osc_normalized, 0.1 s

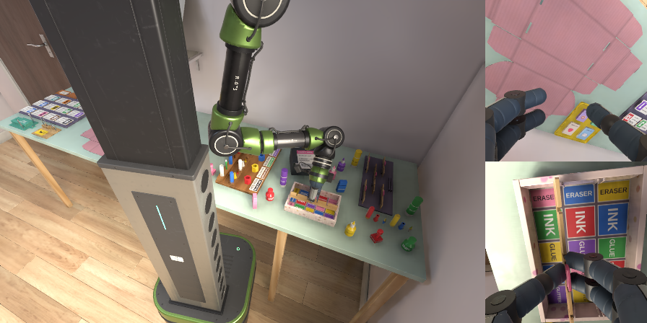R 87 -442 67, -4 0 -100, 97 -22 -4, 0, tips 0 -6 144, 12 7 146, -12 7 146. L 378 429 280, 17 22 -96, -28 94 17, 39, tips 0 29 145, 12 -27 146, -12 -27 146. Base. Camera -550 -319 792, 72 16 -67, 20 -98 -1

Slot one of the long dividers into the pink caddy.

[0.002, 0.004, -0.011, 0.000, 0.000, 0.000, 1.00, 0.000, 0.000, 0.000, 0.000, 0.000, 0.000, 0.000, 0.000, 0.000, 0.000, 0.000, 0.000, 0.000, 0.000, 0.000, 0.38, 0.000, 0.000, 0.000, 0.000, 0.000, 0.000, 0.000, 0.000, 0.000, 0.000, 0.000, 0.000]
